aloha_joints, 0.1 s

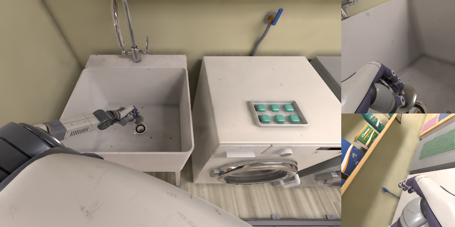R joints 55 50 -18 142 -139 92 -40, 503 -188 746, 68 71 -16, 68 -70 -21, 96, tips 15 -12 123, 21 106 124, 4 106 125, -13 107 122, -28 104 102. L joints -9 57 -29 82 45 0 31, 457 423 125, 25 -27 -93, -97 -12 -23, 12, tips 15 -33 124, 21 -60 126, 4 -60 125, -13 -54 122, -28 -56 109. Torso joints 723. Base. Camera 114 33 873, 50 26 -83, 45 -89 0
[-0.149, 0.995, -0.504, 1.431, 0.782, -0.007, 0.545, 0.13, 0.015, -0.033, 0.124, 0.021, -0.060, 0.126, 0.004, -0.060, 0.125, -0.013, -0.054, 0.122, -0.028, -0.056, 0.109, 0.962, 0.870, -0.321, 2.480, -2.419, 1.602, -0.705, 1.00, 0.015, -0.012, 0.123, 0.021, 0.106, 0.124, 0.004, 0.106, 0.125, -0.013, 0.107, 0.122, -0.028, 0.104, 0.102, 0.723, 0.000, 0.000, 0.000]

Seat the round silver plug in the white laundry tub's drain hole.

[0.104, 1.017, -0.906, 1.247, 0.706, 0.168, 0.716, 0.00, 0.017, -0.051, 0.118, 0.021, -0.048, 0.122, 0.005, -0.053, 0.122, -0.013, -0.055, 0.122, -0.027, -0.057, 0.109, 0.962, 0.871, -0.319, 2.480, -2.417, 1.602, -0.705, 1.00, 0.015, -0.012, 0.123, 0.021, 0.106, 0.124, 0.004, 0.106, 0.125, -0.013, 0.107, 0.122, -0.028, 0.104, 0.102, 0.723, 0.000, 0.000, 0.000]
